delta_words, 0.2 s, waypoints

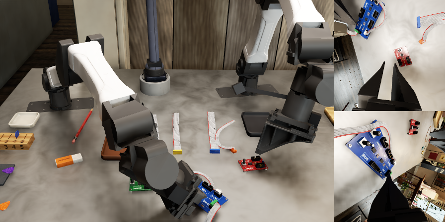R 72 515 529, 77 64 5, 58 -73 35, 0. L 210 477 634, -26 93 -26, 38 34 86, 22. Camera 550, 0 52 86, 100 0 0

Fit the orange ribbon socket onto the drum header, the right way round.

R right 0 L right 2 down 3 away 10 tipaway 2 ccw 7 tipleft 3
